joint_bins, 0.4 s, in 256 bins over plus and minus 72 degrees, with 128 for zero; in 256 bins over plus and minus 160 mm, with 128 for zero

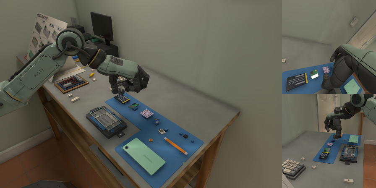R joints 37 -1 127 -10 -78 18, 471 -309 96, 19 -10 -98, 55 -81 19, 32, tips 21 20 136, 22 90 133, 8 53 90, -13 48 80. Torso joints 623. Camera 40 -660 461, 67 48 -56, 58 -82 -2

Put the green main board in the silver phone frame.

128 128 128 133 130 106 30 129 136 127 129 120 128 128 128 128 128 128 128 128
